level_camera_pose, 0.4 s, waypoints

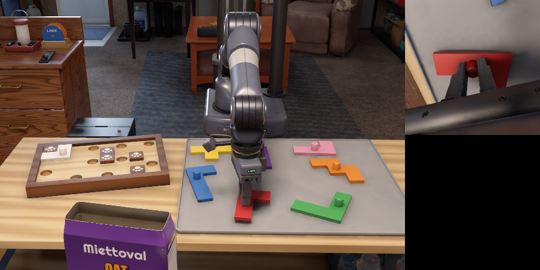R 94 650 979, 0 100 0, -14 0 99, 19. Base. Camera 1548, 0 44 90, 100 1 0
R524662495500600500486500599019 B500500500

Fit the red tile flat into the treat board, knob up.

R514649505500600500501500600000 B500499500
